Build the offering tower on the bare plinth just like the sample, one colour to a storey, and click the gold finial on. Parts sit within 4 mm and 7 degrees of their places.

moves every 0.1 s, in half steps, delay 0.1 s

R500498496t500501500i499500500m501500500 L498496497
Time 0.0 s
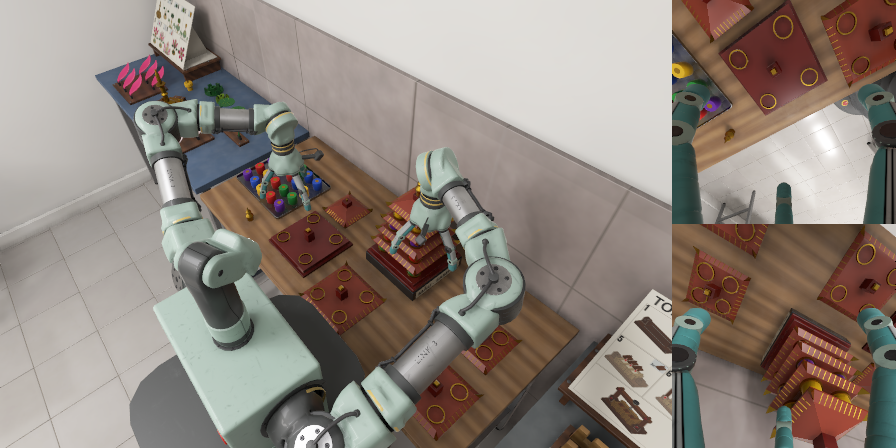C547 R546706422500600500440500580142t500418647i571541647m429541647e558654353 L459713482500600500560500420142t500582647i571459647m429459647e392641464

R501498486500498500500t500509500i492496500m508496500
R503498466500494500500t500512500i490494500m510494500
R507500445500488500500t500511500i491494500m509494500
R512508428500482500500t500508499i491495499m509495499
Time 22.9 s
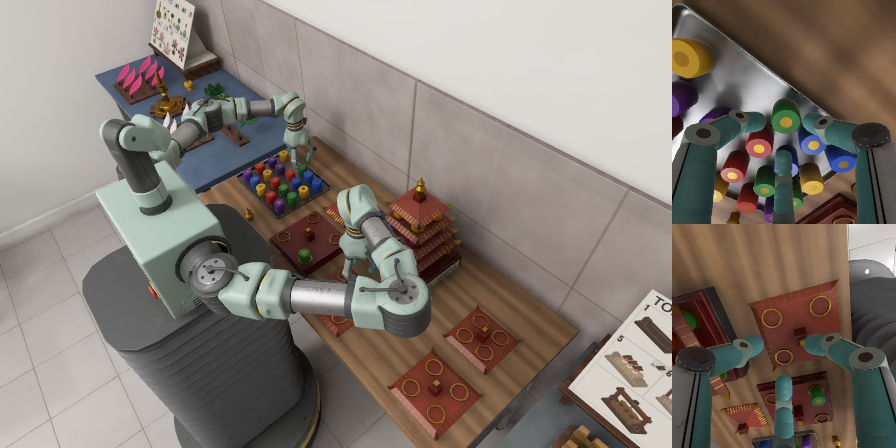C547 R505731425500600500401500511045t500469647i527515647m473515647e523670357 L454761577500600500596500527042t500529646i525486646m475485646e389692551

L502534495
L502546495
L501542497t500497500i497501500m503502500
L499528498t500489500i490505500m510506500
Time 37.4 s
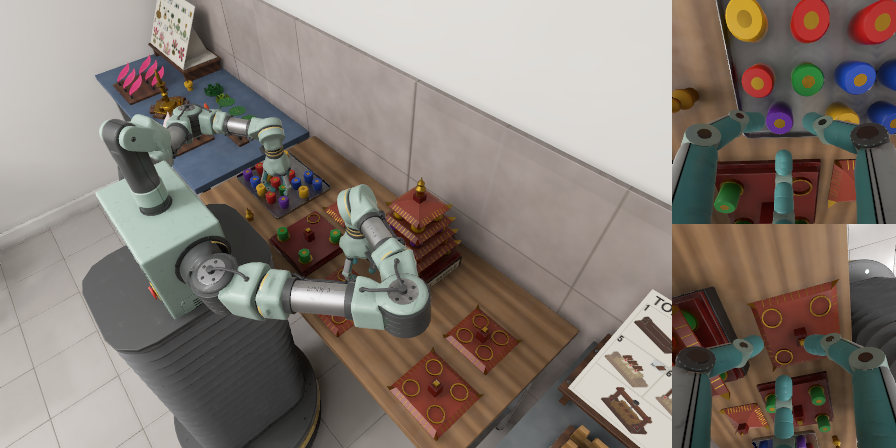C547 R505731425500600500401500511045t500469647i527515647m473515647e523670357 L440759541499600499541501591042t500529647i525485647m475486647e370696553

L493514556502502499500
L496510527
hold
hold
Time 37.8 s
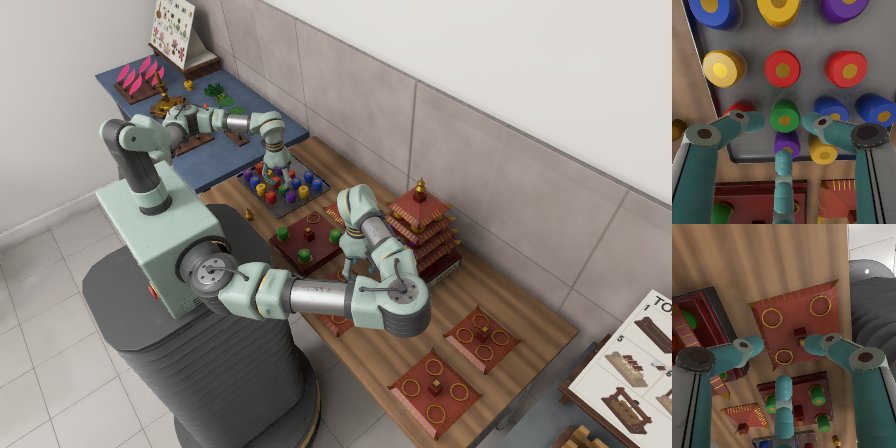C547 R505731425500600500401500511045t500469647i527515647m473515647e523670357 L439761549500600500542500591042t500529647i525485647m475486647e369696553

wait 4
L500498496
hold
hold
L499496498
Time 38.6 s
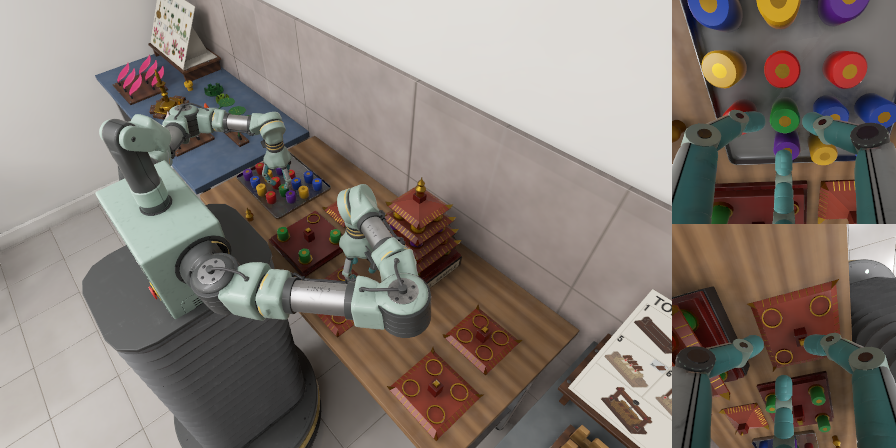C547 R505731426500600500401500511045t500469647i527515647m473515647e523670357 L439761549500600500542500591042t500529647i525485647m475486647e369696553

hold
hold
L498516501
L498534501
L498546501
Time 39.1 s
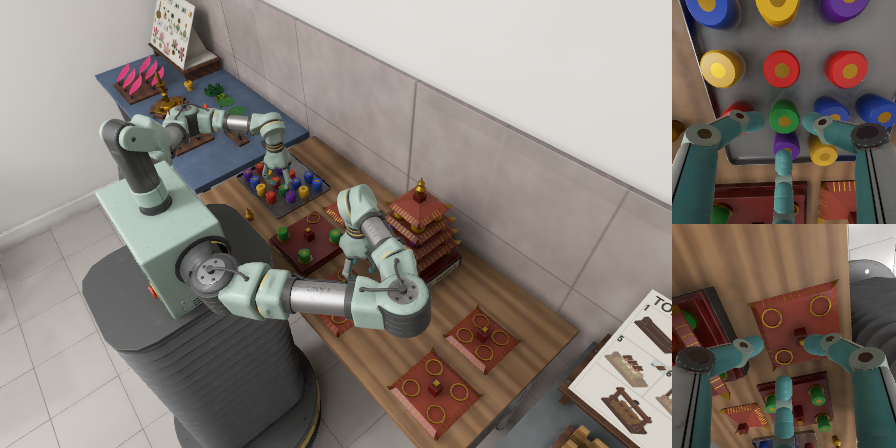C547 R505731425500600500401500511045t500469647i527515647m473515647e523670357 L439765549499600500542500591042t500529647i525485647m475486647e369698553

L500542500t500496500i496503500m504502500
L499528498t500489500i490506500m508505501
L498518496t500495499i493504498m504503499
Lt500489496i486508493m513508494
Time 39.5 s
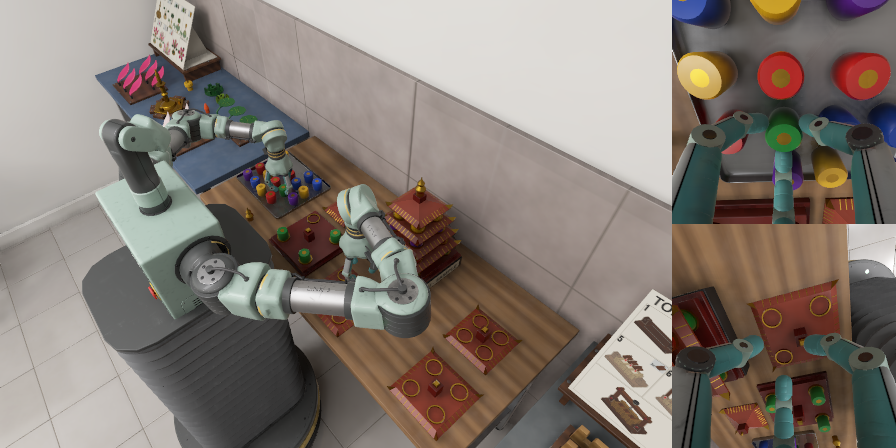C547 R505731426500600500401500511045t500469647i527515647m473515647e523670357 L439769549500600500542500591032t500524647i521488648m480488647e369701552

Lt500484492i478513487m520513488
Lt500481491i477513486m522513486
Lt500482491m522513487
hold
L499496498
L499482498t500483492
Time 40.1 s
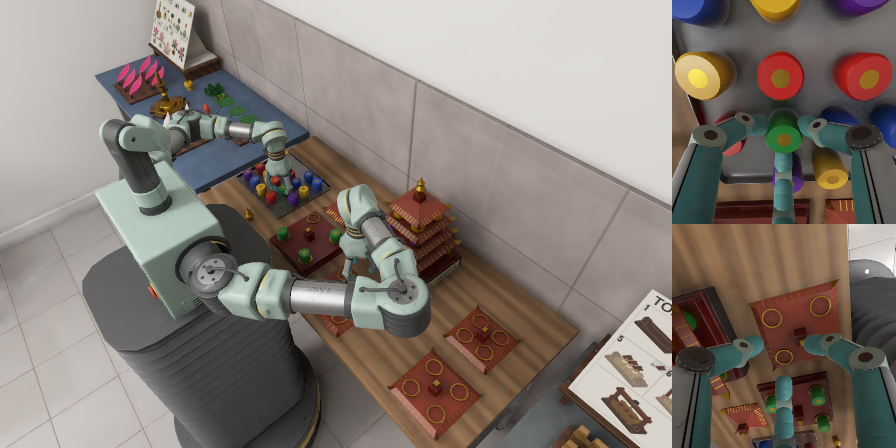C547 R505731425500600500401500511045t500469647i527515647m473515647e523670357 L439770549500600500542500591029t500523646i520488646m481489646e369701552

L501464497t500485494i481511490m518511490
L511448483t500489495i485509492m514509492
L525444462
L545456435t500488495
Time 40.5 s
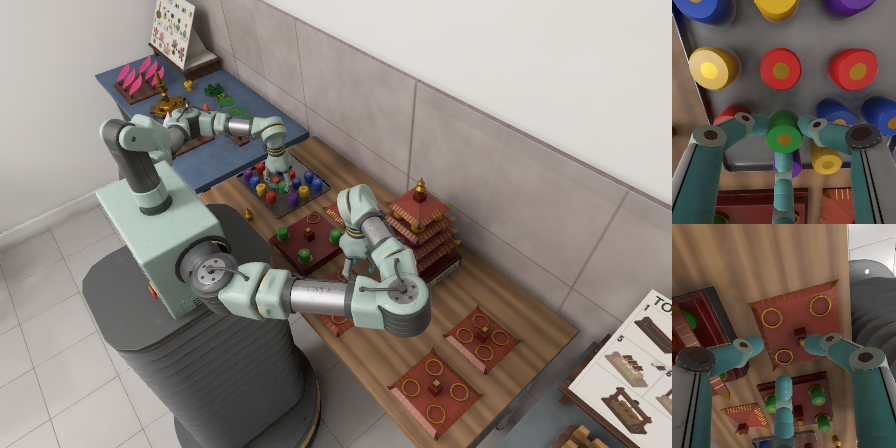C547 R505731426500600500401500511045t500469647i527515647m473515647e523670357 L441763546500600500542500591030t500524646i520489646m481489646e371698553

L559472419i485509493m515508493
L568484407
L571488403
L571490403
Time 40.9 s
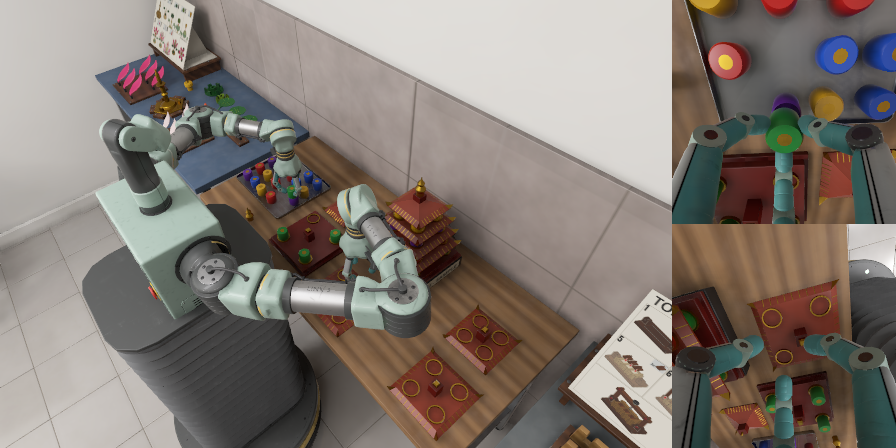C547 R505731425500600500401500511045t500469647i527515647m473515647e523670357 L452759531499600500542500591030t500524646i520489646m481489646e385698551

L567492405
L564496411
L555500421
L540506440
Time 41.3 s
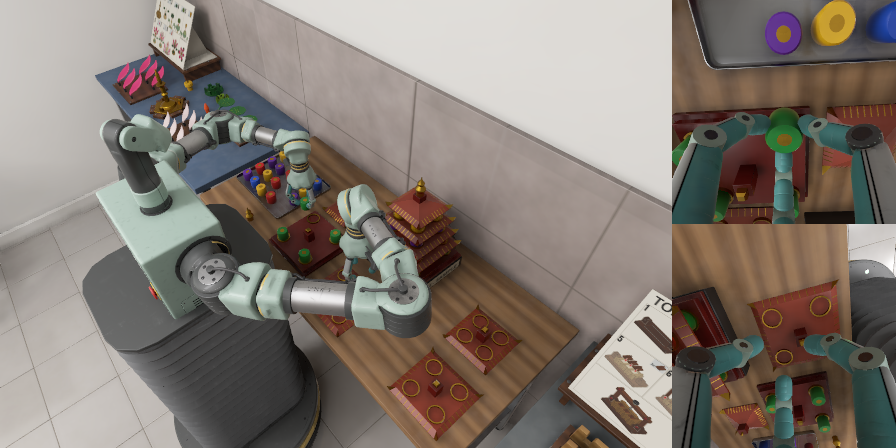C547 R505731425500600500401500511045t500469647i527515647m473515647e523670357 L464759516499600500542500591030t500524646i520489646m481489646e401700545

L524508460
L510506481
L502502492
hold
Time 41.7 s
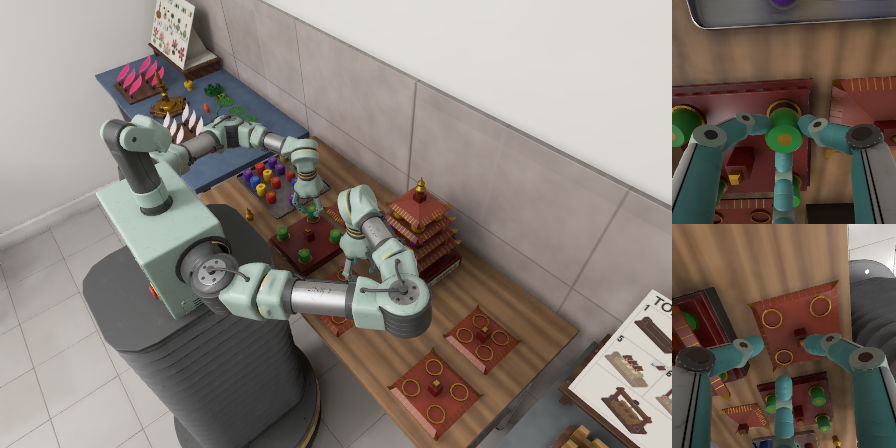C547 R505731425500600500401500511045t500469647i527515647m473515647e523670357 L468760510499600500542500591030t500524646i520489646m481489646e406701543

hold
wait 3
L496498502
hold
hold
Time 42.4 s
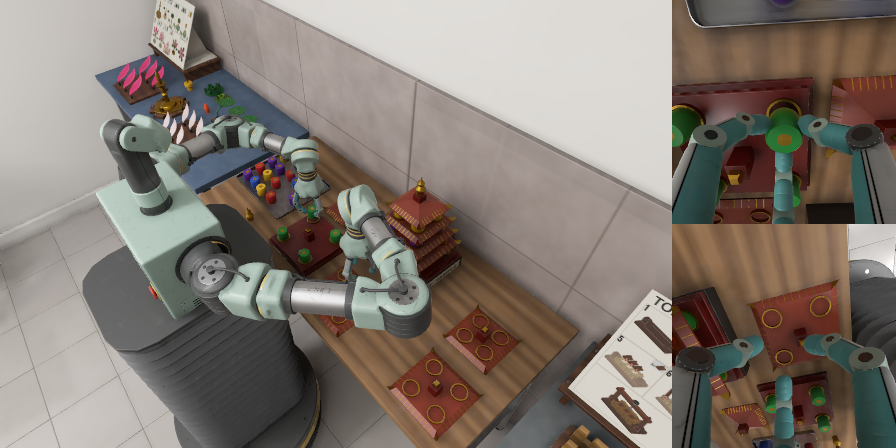C547 R505731425500600500401500511045t500469647i527515647m473515647e523670357 L468760511499600500542500591030t500524646i520489646m481489646e406701543

L498496501
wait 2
L497504499
L496512497
L496518497i486510493m514509493
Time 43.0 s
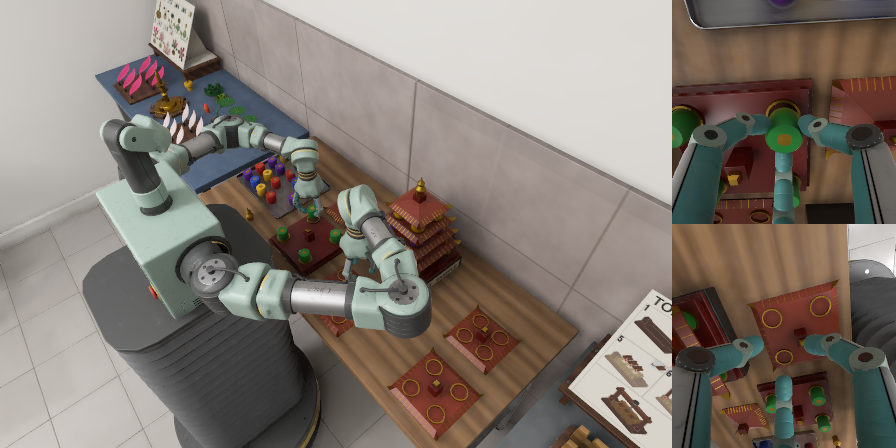C547 R505731425500600500401500511045t500469647i527515647m473515647e523670357 L468761511499600500542500591030t500524646i520489646m481489646e405702543

L496516497
L497514499
L497512499
L497508499
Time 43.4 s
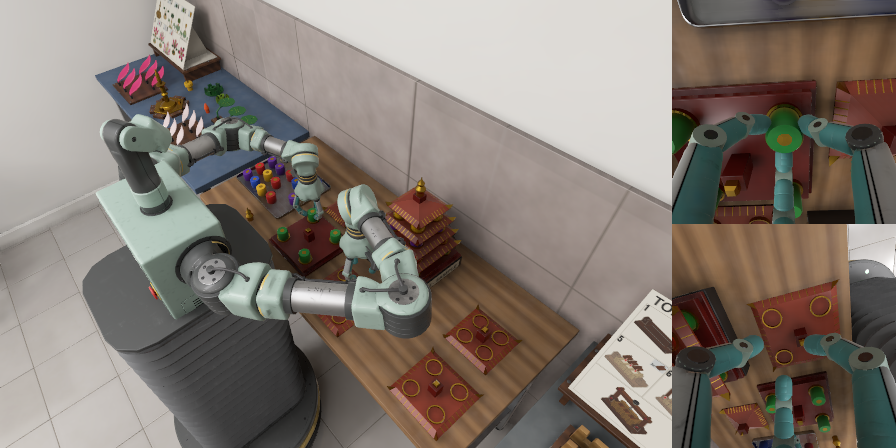C547 R505731425500600500401500511045t500469647i527515647m473515647e523670357 L468765510499600500542500591030t500524646i520489646m481489646e405704542

hold
hold
R486510508 L498498501t500489496i488508494m512507495
R474528514 Lt500496499i496503499m504503499
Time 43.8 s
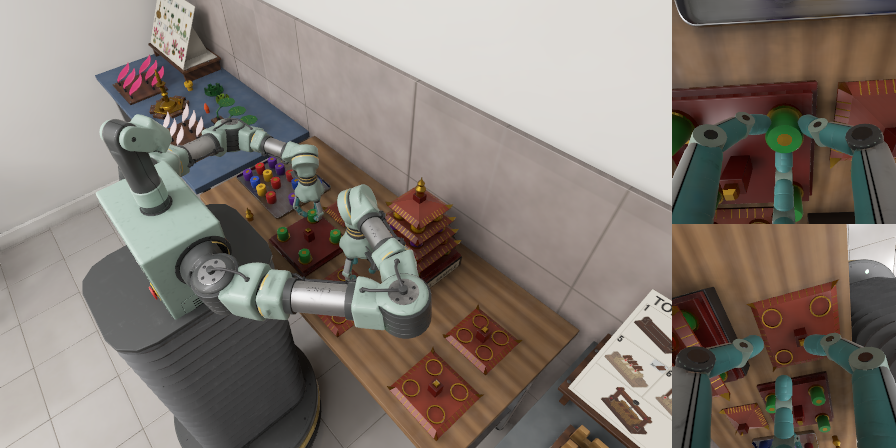C547 R505732426500600500401500511045t500469647i527515647m473515647e523670358 L468765510500600500542500591030t500524646i520489646m481489646e405704542

R456558524 L498496501t500501500i501500500m499500500
R448580530 L498494501t500502500i502499500m498499500
R442596531 L497480499t500503500i502499500m497499500
R445596529 L495464503
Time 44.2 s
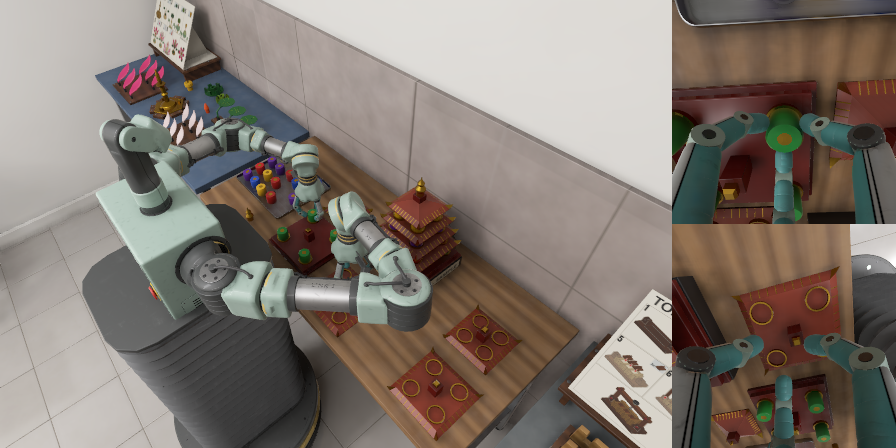C547 R497745430500600500401500511045t500469647i527515647m473515647e525678367 L468764510499600500542500591035t500526646i522488646m479488646e405704542

R457578521 L479452525i501499500
R471556513500502500500 L460454549500502500500i502499500m499499500
R485528506 L440466575500504500500t500501500i502498500m498499500
R493512504 L431482587
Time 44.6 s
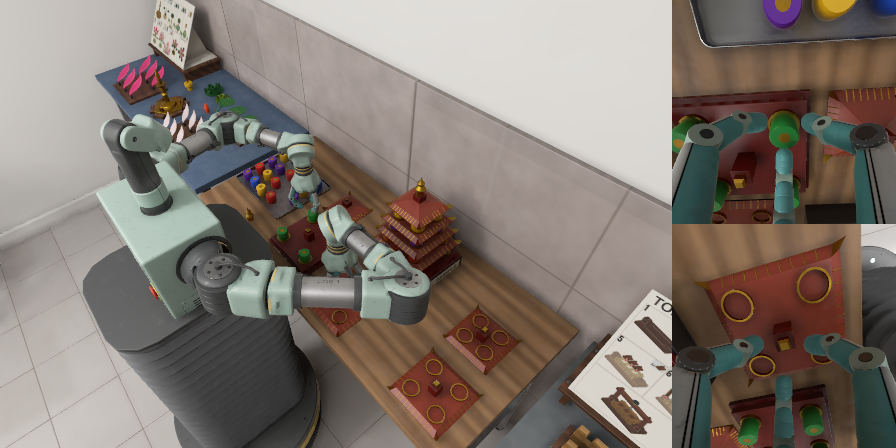C547 R492757433500600500401500512046t500469647i527515647m473515647e526686373 L463757517500600500543500590039t500528646i524487646m477487646e399698547

R496500502 L427496596500504500500m498499500
L427502596500504500500
L425504597500504500500e408496520
L427504596500504500500
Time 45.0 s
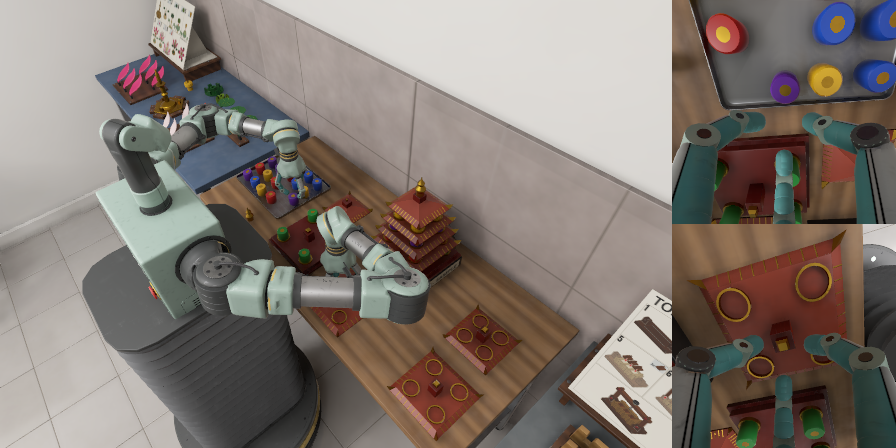C547 R491757434500600500401500512046t500469647i527515647m473515647e526687374 L450757535500600500545500589041t500528646i525486647m475486646e381696552

L425504597500504500500
L426506594
L431508587501504502500
L441510577
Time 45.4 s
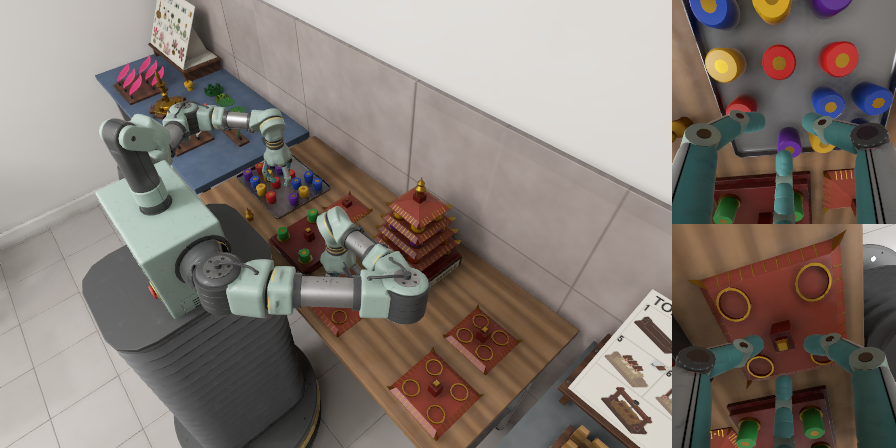C547 R491757434500600500401500512046t500469647i527515647m473515647e526687374 L437758552500600500547500588041t500528646i525486647m475486646e366694553

L456512558
L470514537502502499500
L484510517
hold
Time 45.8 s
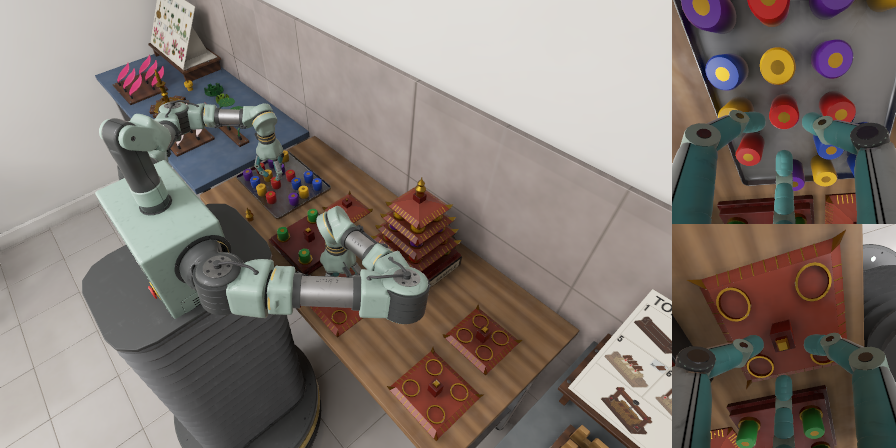C547 R491757434500600500401500512046t500469647i527515647m473515647e526687374 L430761560500600500548500587041t500528646i525486647m475486646e361694553

hold
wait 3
L500496496
hold
L500496496
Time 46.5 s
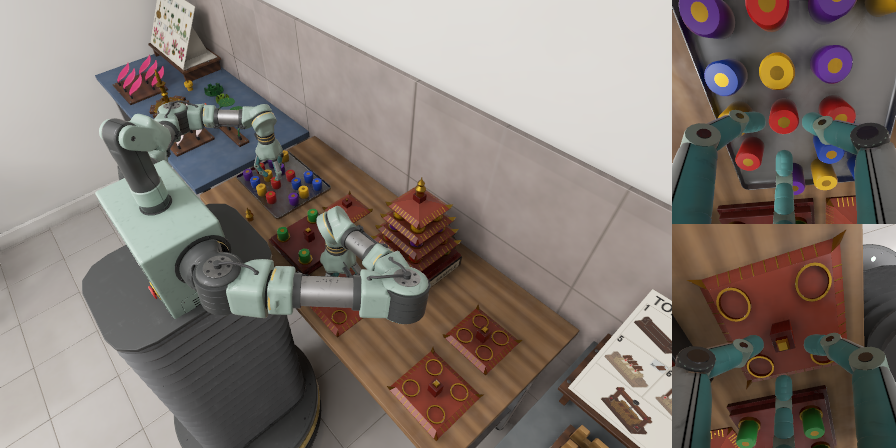C547 R491757434500600500401500512046t500469647i527515647m473515647e526687374 L430761560500600500548500587041t500528646i525486647m475486646e361694553

hold
hold
R501514497
R501530497
R500546496
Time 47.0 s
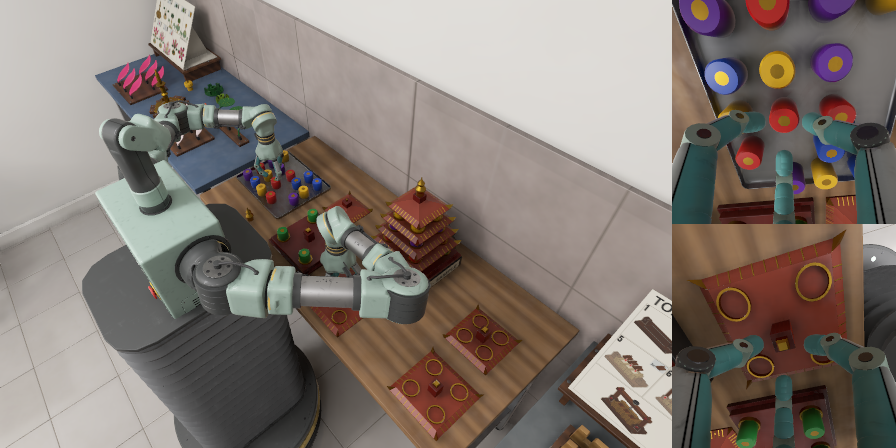C547 R491758434500600500401500512046t500469647i527515647m473515647e525688374 L430761560500600501548500587041t500528646i525486647m475486646e361694553

R501550497e497526504
R499546498
R499536498t500505500i496498500m504498500
R498522496t500513500i489494500m511494500
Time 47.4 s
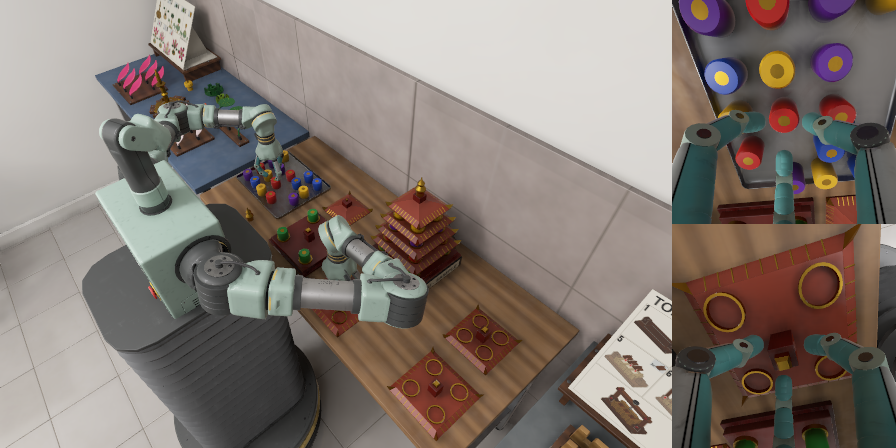C547 R491767434500600500401500512045t500469647i527515647m473515647e525692374 L431761560500600500548500587041t500528646i525486647m475486646e361694553

R501510497i489494500m511494500
R499502498t500510500i489494500m512494500
Rt500502498i497498497m504498497
Rt500508495i490494493m510493493
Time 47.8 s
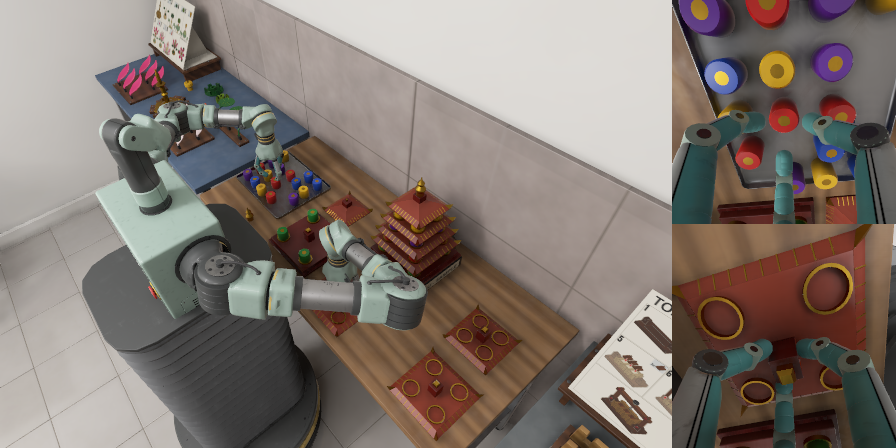C547 R492769434500600500401500512027t500478648i518511648m481511649e525693374 L430761560500600501548500587041t500528646i525486647m475486646e361694553

Rt500514492i484490489m517489488
R499498498
R499494498m516490491
R499478498
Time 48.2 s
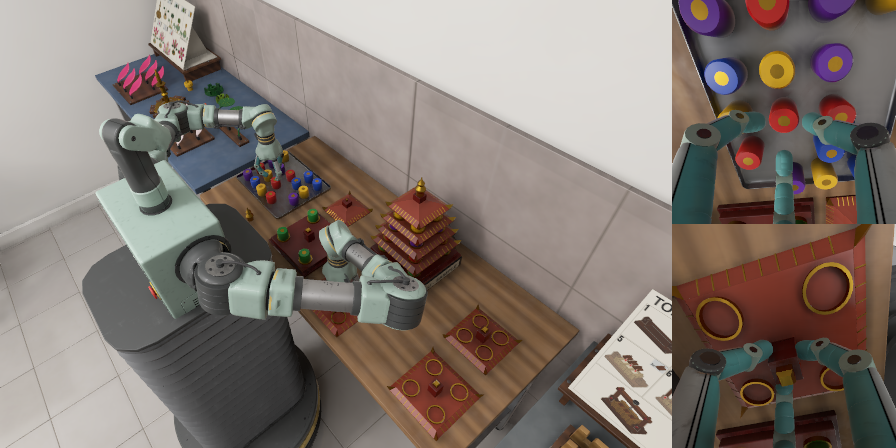C547 R492769434500600500401500512025t500479646i518510646m482511646e525694374 L431761560500600500548500587041t500528646i525486647m475486646e361694553

R498454501t500513494m515489491
R492426515i485491492
R482408534
R468412563
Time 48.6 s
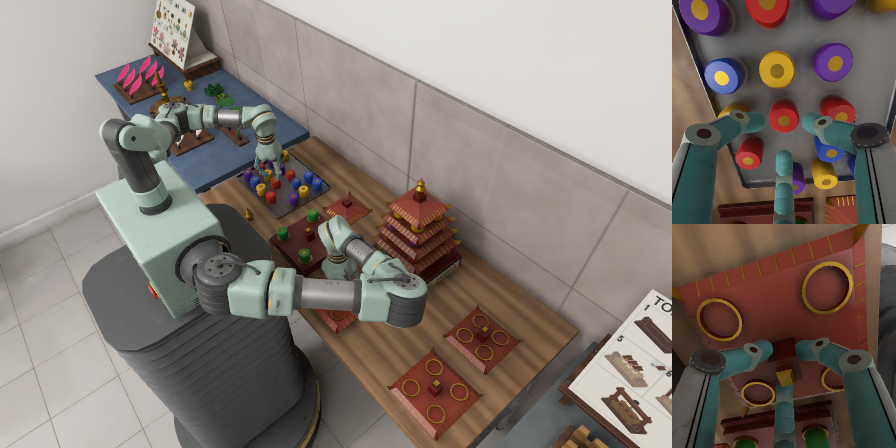C547 R491761435500600500401500512025t500479646i518510646m482511646e526688377 L431761560500600501548500587041t500528646i525486647m475486646e361694553

R457426584
R448448603 L499498498
R444462612e480482633
R443474614e470488634
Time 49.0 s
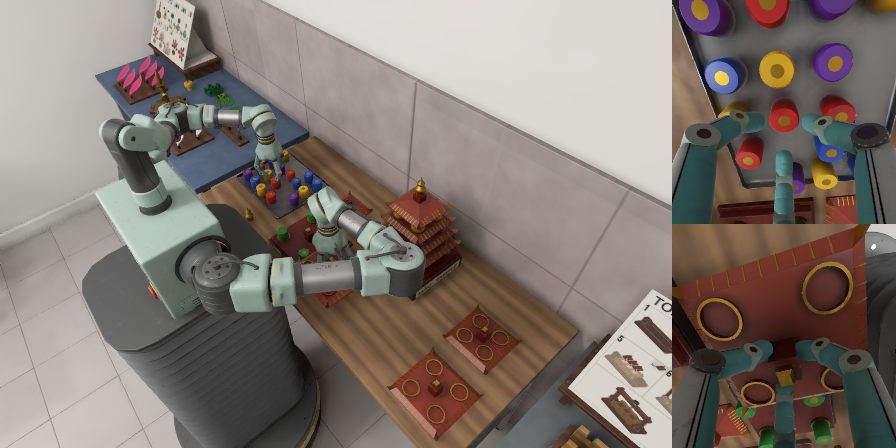C547 R484749450500600500401500512025t500479646i518510646m482511646e524683397 L431761560500600501548500587041t500528646i525486647m475486646e361694553

R443476614e462486629
R442478613
R444482612i486491492m514488491
R447488608
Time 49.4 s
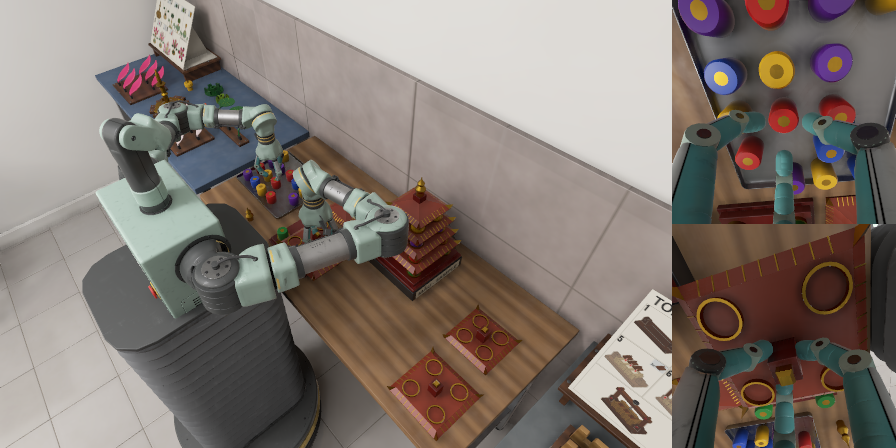C547 R473746471500600499401500512025t500479646i518510646m482511646e516681420 L430761560499600500548500587041t500528646i525486647m475486646e361695553

R452498596502498499500
R464512569
R479520541
R492516515
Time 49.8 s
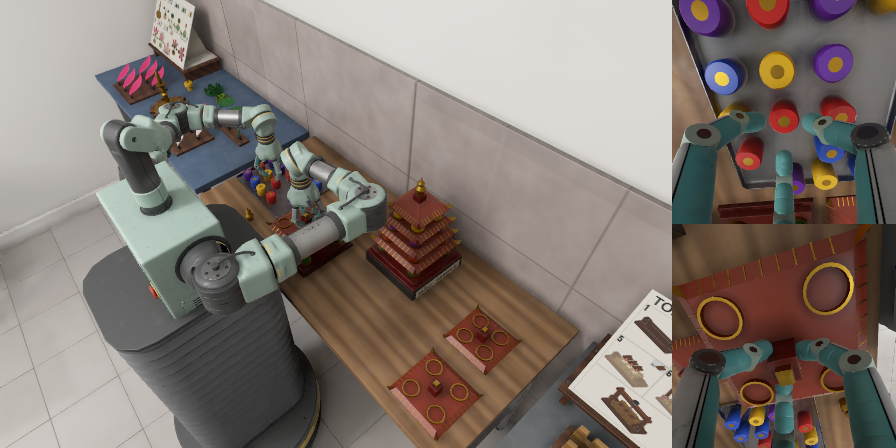C547 R465747487500600499401501511025t500479646i517510645m482510646e508682433 L430761560500600500548500587041t500528646i525486647m475486646e361694553

hold
hold
hold
hold
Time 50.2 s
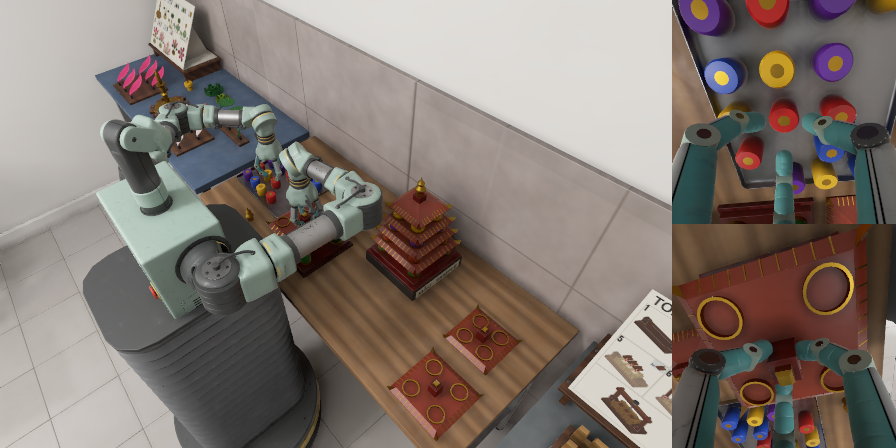C547 R465749489500600500401500511025t500479646i517510645m482510646e508683434 L431761560500600501549500587041t500528646i525486647m475486646e361694553

R501506497
R503514496501502497500
R503518496
R501514497501500497500
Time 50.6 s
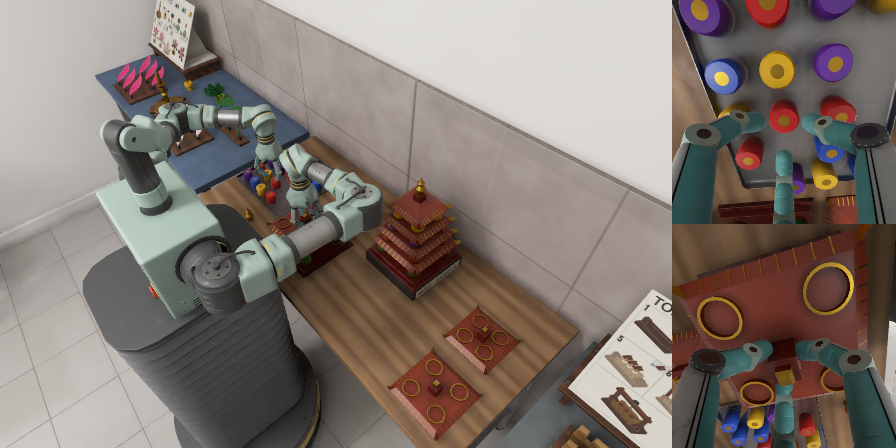C547 R465751489501600500401501512025t500479646i517510645m482510646e508684434 L430761560500600500548500587041t500528646i525486647m475486646e361694553

R500512496
R500510496i487491493m514487491
R498510496
R498512496
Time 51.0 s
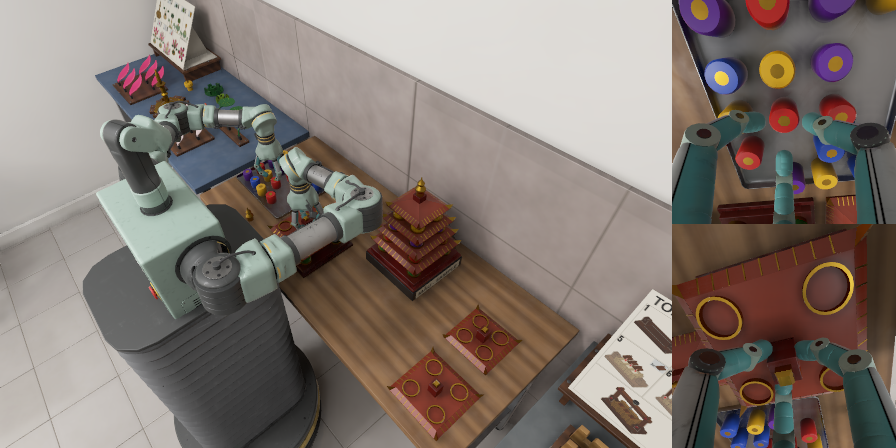C547 R466754489502600500401502511026t500478646i517510645m482510646e508686434 L431761560500600500548500587041t500528646i525486647m475486646e361694553

hold
R499502498
hold
hold
Rt500511495i491494495m511491494 L499516498
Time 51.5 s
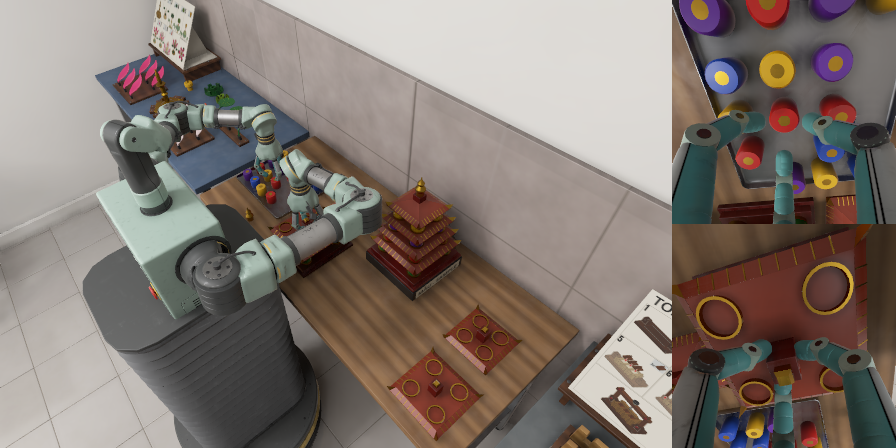C547 R466754489502600500401502511026t500478646i517509645m482509646e507687434 L430761560500600500548500587041t500528646i525486647m475486646e361694553

R499498498t500504498i497498498m504497498 L499534498
Rt500499500i501500500m499500500 L499546498
Rt500498500i502501500m498501500 L499542498t500496500i497502500m503501500
Rt500497500i502502500m497502500 L500528496t500489500i490506500m510505500
